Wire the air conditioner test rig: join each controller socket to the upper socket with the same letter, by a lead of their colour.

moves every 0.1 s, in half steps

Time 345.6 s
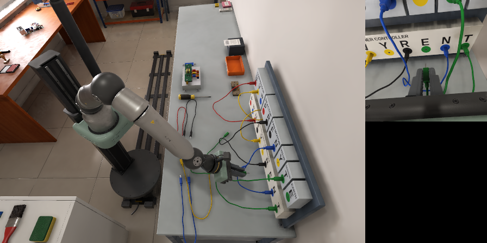C552 R545693331582558498497501400011e436601364

R592560497
R568544500
R540524500
R518510503
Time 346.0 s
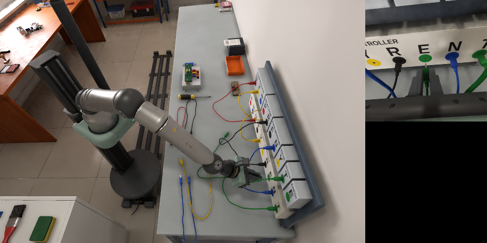C552 R560703330582558497496500400011e447615364

hold
hold
hold
hold
R502500500
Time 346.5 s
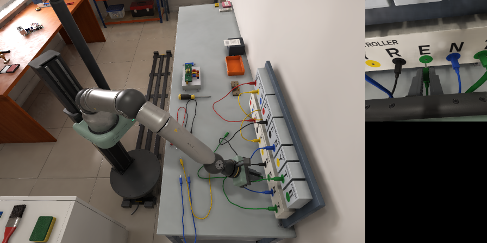C552 R561703331582558497496500400011e447616364

R504500498
R508500498
R512500499
R512500499
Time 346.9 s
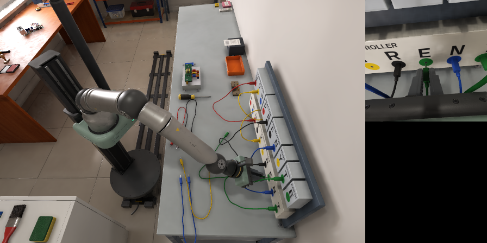C552 R563703330582558497496500400011e448617365

R510500499
R510500499
R512500501
R512500501
